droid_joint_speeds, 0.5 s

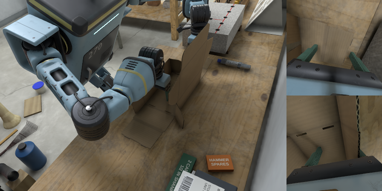R joints 105 28 -88 118 76 -86 7, 398 -51 16, 1 11 -99, -99 12 1, 83. L joints 103 54 -80 114 82 -87 54, 463 237 32, 0 -7 -100, 10 99 -7, 104. Torso joints 367. Base. Camera 726 -612 658, -42 58 -70, 87 47 -14

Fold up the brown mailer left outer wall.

[0.00, 0.00, 0.00, 0.00, 0.00, 0.00, 0.00, 0.24, -0.03, -0.02, -0.01, -0.03, -0.03, 0.02, -0.01, 0.06, 0.000, 0.000, 0.000, 0.000]
